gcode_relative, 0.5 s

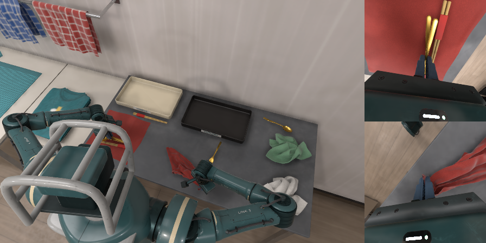R 302 -223 30, 1 -1 -100, 58 82 0, 3. L 400 311 44, 1 0 -100, -100 -1 -1, 5. Base. Camera -62 -287 1122, 52 21 -83, 34 -94 -3

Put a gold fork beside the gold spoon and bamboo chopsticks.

T1 G91 G1 X0.0 Y0.0 Z0.0 A0.0 B0.0 C0.0 S0.0
T2 G91 G1 X-6.7 Y1.5 Z-11.5 A0.0 B0.1 C4.7 S0.1
